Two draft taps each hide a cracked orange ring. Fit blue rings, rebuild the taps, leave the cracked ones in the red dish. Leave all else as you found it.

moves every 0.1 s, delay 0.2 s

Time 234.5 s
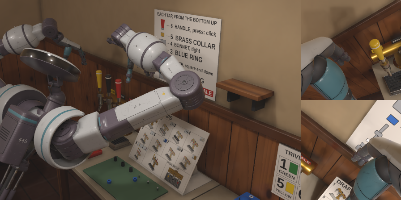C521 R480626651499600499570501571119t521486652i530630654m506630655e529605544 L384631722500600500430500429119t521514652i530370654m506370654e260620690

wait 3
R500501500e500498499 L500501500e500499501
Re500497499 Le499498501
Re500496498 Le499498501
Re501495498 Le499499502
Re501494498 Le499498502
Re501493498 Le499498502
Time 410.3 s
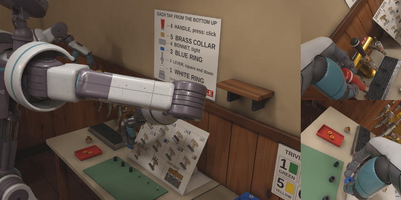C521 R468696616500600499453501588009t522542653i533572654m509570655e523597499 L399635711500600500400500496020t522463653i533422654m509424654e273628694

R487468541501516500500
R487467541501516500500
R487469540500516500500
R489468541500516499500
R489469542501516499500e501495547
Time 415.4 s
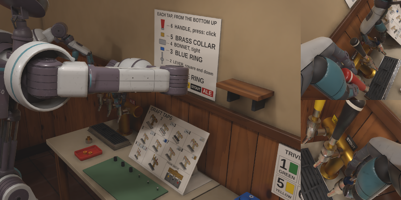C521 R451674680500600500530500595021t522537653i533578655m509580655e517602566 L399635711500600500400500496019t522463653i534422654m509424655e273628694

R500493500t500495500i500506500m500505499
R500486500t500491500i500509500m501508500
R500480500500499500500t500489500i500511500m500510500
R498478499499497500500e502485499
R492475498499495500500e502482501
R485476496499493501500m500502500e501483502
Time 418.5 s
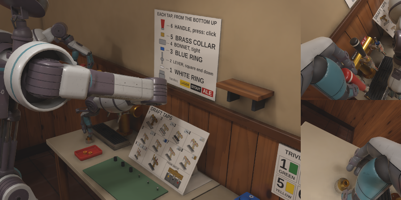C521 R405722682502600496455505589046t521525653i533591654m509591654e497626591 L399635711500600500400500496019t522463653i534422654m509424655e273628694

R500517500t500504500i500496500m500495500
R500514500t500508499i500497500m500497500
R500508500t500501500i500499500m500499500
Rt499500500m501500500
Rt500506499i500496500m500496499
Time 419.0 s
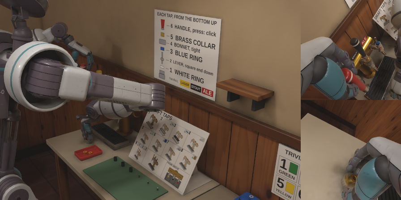C521 R405730682502600495455505589038t522530653i533588654m509588654e496631590 L399635711500600500400500496019t522463653i534422654m509424655e273628694

Rt500501500i500499500m500499500
Rt500503500i500496500m500496500
Rt500498500i500495500m500501500
Rt500498500i500495500
Rt500501500i500499500m500499500 Lt503474491
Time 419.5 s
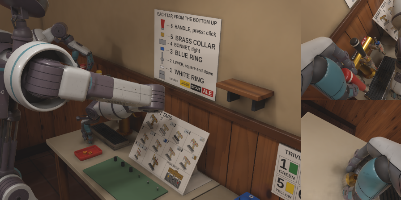C521 R405731682502600495455505589034t521532653i533586655m509586654e495631590 L399635711500600500400500496019t522463653i534422654m509424655e273628694

Rt501513498i499497499m500494499
Rt502518496i499495498m500491498
Rt502516496
Rt501516496i499493498m499492498
Rt501517495i499491498m499491497
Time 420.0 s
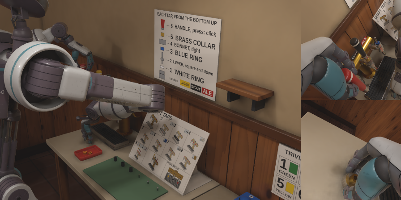C521 R405731682502600495455505589030t522534653i533584654m509585654e496631590 L399635711500600500400500496019t522463653i534422654m509424654e273628694

Rt501518495
Ri499490498m500490497
hold
R500499500t501517496i499491498
R500491500t501516496m500491497e502491503
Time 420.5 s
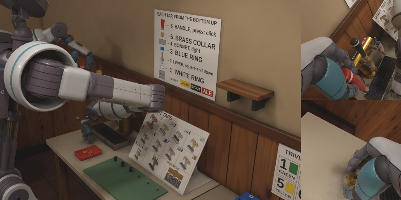C521 R405731682502600495455505589029t522535653i534583654m509585654e496631590 L399635711500600500400500496019t522463653i534422654m509424654e273628694

R500482500i499492498
R501474500500497500500
R504469499499493500500t501515496
R512461499500488500500t501517496
R519457499500484500500t501519495i498491498m500490497e514439505
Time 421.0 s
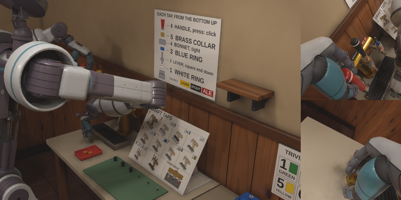C521 R406723682503600496452505588029t522534653i534583654m509585654e498622591 L399635711500600500400500496019t522463653i534422654m509424654e273628694

R525455497499482500500e514433502
R528454495499482500500
R528455493499482501500
R527454492499483501500t501518495
R527454492499483500500
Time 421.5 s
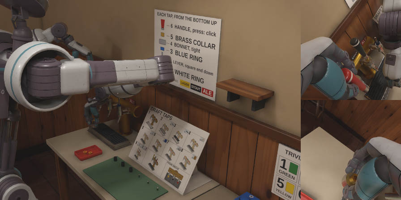C521 R417700680504600497429505570029t522534653i533583655m509585654e506594589 L399635711500600500400500496019t522463653i534422654m509424654e273628694

R527454492499482500500t501517496i499492498
R527454493498482500500m499491497e510494481
R528454495498482500500e508492485
R530456498499482500500e505492490
R533462501499482500500t501516496e503495494
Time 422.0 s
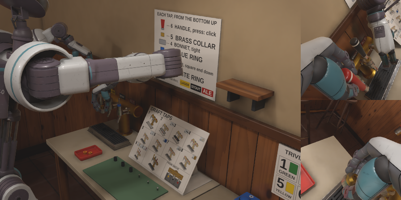C521 R431675677505600499410505543029t521534653i534583655m509585654e513588578 L399635711500600500400500496019t522463653i534422654m509424654e273628694

R536469506499483500500t501515496e500497500
R536478508498485500500i499493498e497499505
R527490508498489500500
R516498507499494499500
R507503503
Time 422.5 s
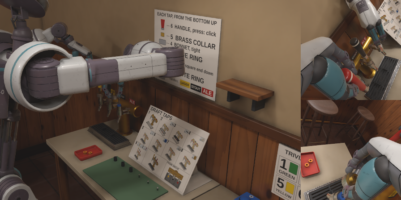C521 R449659679504600500401504515029t521534653i534583655m509585654e513587577 L399635711500600500400500496019t522463653i534422654m509424654e273628694

hold
hold
hold
hold
R500502500
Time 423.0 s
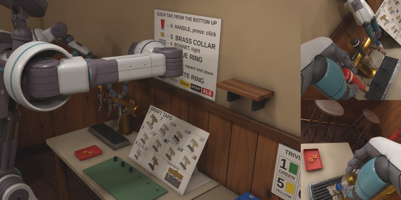C521 R451659680505600499401505512029t521534653i534583654m509585654e513588578 L399635711500600500400500496019t522463653i534422654m509424654e273628694

R500503500
R500504500
R500505500
R500505500
R500505500
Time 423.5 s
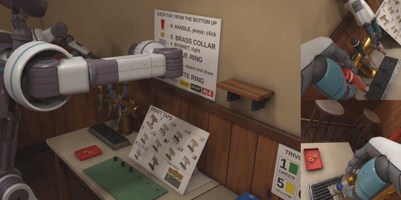C521 R452661680505600499401505512029t521534653i534583654m509585654e513589578 L399635711500600500400500496019t522463653i534422654m509424654e273628694

R500505500
R500505500
R500505500
R500505500 Lt504473491i497515495
R500505500
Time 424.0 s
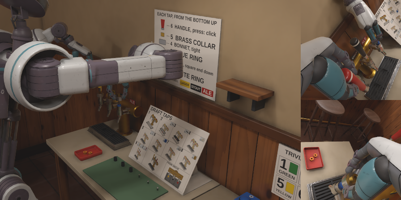C521 R452664680505600499401505512029t521534653i534583654m509585654e512591578 L399635711500600500400500496019t522463653i534422654m509424654e273628694

R500505500e500500501
R500505500e500500501
R500505500500499500500e500501501
R500504500t500515496i499492498
R500505500
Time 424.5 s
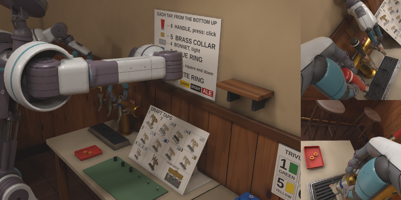C521 R452667680505600499401505512029t521534653i534583654m509585654e512591579 L399635711500600500400500496020t522463653i534422654m509424654e273628694

R500505500
R500505500
R500505499
R500505499
R500505500
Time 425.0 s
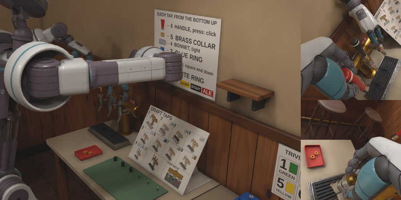C521 R452669680505600499401505511029t521534653i534583654m509585654e512593579 L399635711500600500400500496020t522463653i534422654m509424654e273628694

R500505500
R500505500
R500505500
R500505500
R500505500
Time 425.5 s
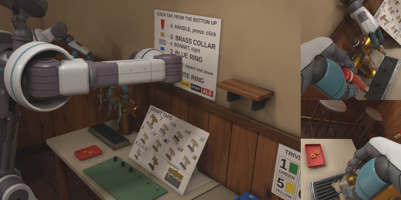C521 R452672680505600499401505511029t521534653i534583654m509585654e512595579 L399635711500600500400500496020t522463653i534422654m509424654e273628694

R500505500
R500500500
hold
hold
Lt502473491
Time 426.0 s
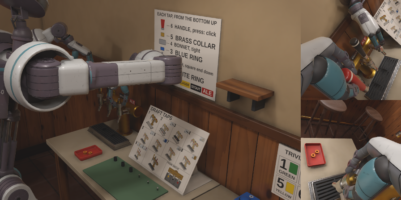C521 R451673680505600499401505511029t521534653i534582654m509584654e512596579 L399635711500600500400500496020t522463653i534422654m509424654e273628694

hold
hold
R500501501500505500500t500517495m500491497
R499502502500512500500
R500501501500523500500e508492485
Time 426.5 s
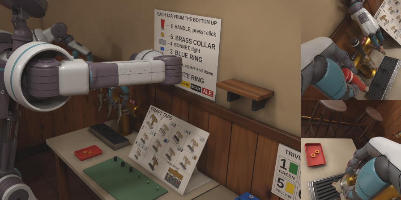C521 R451673680505600499401505511029t521534653i534582654m509584654e512596579 L399635711500600500400500496020t522463653i534422654m509424654e273628694

R500501501500532500500t501519495m500491497
R500501501501534500500t501520495i498492498m500490497e510479480
R500501501501533500500
R500501501501533500500e504469489
R501501501501531501500
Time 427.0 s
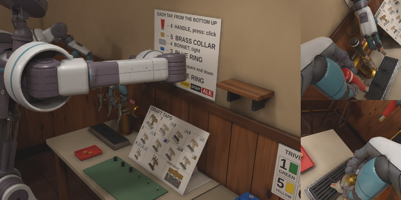C521 R451674680505600496418506557029t521534653i534582654m509584654e517587571 L399635711500600500400500496020t522463653i534422654m509424654e273628694

R501501501501528501500i499492498
R500501501500527500500e501490497
R500501501500527499500t501519495m500491497e503512494
R501502500500529500500e505534490
R501501500500534500500t502518495i499494498e504551490
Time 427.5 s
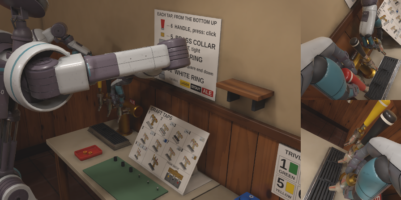C521 R451674680502600495459506591029t521534653i534582654m509584654e518580568 L399635711500600500400500496020t522463653i534422654m509424654e273628694

R501501500501537499500e500562494
R502501500501537499500e495552502
R502501500500535499500t501517496m499491497
R501501500500525499500t500508498i499496499m500496498
R501500500t499500500i500499500m500499500
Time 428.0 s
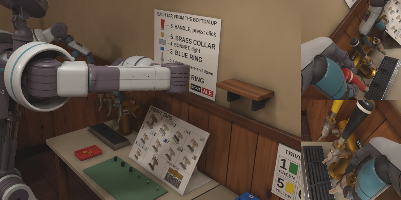C521 R451674680498600495520505598029t522534653i534583654m510584654e517604567 L399635711500600500400500496020t522463653i534422654m509424654e273628694

R502500500499492499500t499499500i500501500m500501500
R502500500499475499500e506490489
R501500499500465500500t499500500i500501500m500501500
R500500499500461500500t499499500i500501500m500502500e507479488
R500500500500462501500i500501500e504475495
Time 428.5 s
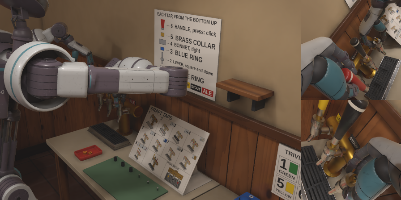C521 R451674680500600494513506599033t521532653i534584654m509585654e518602565 L399635711500600500400500496020t522463653i534422654m509424654e273628694

R500499501500464501500
R500500500500466501500m500499500
R500500500500467501500
R500499501500467501500t501499500
R500499501500467501500e494530509
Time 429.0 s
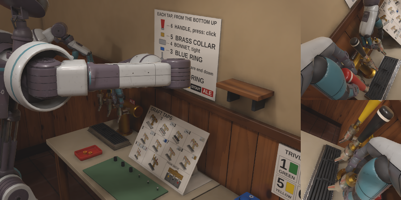C521 R451674680504600495450506586035t520531653i534586654m509587654e519595564 L399635711500600500400500496020t522463653i534422654m509424654e273628694

R500500500499464501500e490540513
R499501500499459501500t500499500i499500500m500501500
R499499501500460500500
R498500501499465500500
R499500500499478500500
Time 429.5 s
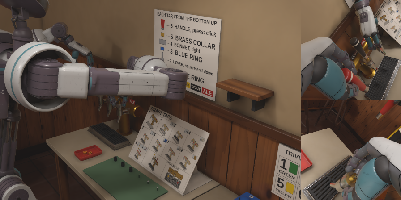C521 R452674680505600499407505536037t521530653i534586654m509587654e513609572 L399635711500600500400500496020t522463653i534422654m509424654e273628694

hold
hold
hold
R488503495499500498500i500501500e500494502
R477505491499500495500
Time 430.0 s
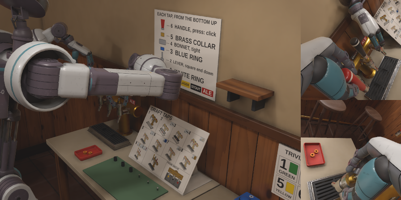C521 R451674680505600500401505511037t521529653i533586654m509587654e511610577 L399635711500600500400500496020t522463653i534422654m509424654e273628694

R475503489
R476503491t501508499
R479502502t500513499
R482501514t498514498
R491500522t495511498
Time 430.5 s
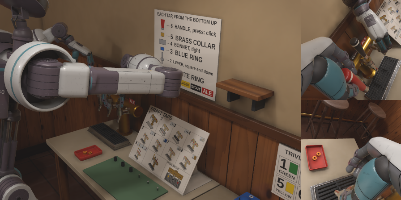C521 R441675676510599499401510512043t526524654i533587654m509587654e511609578 L399635711500600500400500496020t522463653i534422654m509424654e273628694

R500501524t490508498e491499518
R511501521t489500500e493498513
R518502515t491495501e496500507
R522502504t494491502e501501498
R520502493t497488502e506501490
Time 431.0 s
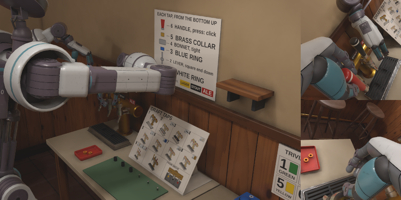C521 R440675686510600499401510511026t520541651i533587654m509587654e506608586 L398635712500600500400500496020t522463653i534422654m509424654e273628694

R513501486t501488502
R505501483t506488502
R501501486t510493502
Rt513499501
Rt514505501
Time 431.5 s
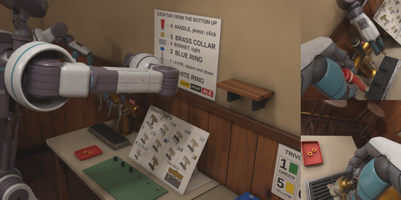C521 R447675682510600499401510511044t510523653i533587654m509587654e510608580 L399635712500600500400500496020t522463653i534422654m509424654e273628694

Rt512508500
Rt510511500
R496500495t507514499
R494500489t505516499
R488501487t503517498
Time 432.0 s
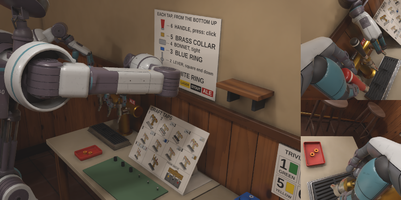C521 R448675681510600499401510511048t524519654i533587654m509587654e510608580 L399635711500600500400500496020t522463653i534422654m509424654e273628694

R482500489t500517498 Lt501474491i497514495
R479500498t497514497
R482500510t495509498e493498514
R489501518t495502499
R498501520t495497501 Lt502473491i498515495
